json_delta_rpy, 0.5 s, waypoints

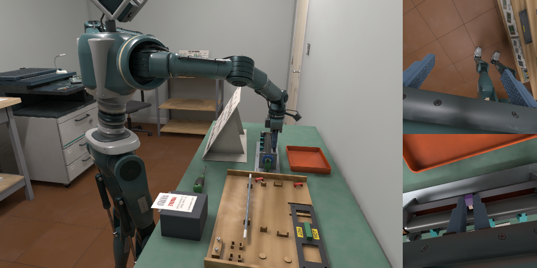R 535 -412 64, 0 0 -100, -77 -63 0, 12. L 367 328 270, 0 0 -100, 0 -100 0, 110. Base. Camera -402 -1090 532, 58 73 -35, 78 -62 -1

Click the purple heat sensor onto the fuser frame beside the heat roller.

{"right": {"position": {"x": 0.0, "y": -0.3, "z": 10.6}, "rotation": {"roll": -0.1, "pitch": -0.1, "yaw": 0.0}, "grip": 0.00}, "left": {"position": {"x": 0.1, "y": 0.0, "z": 0.0}}}
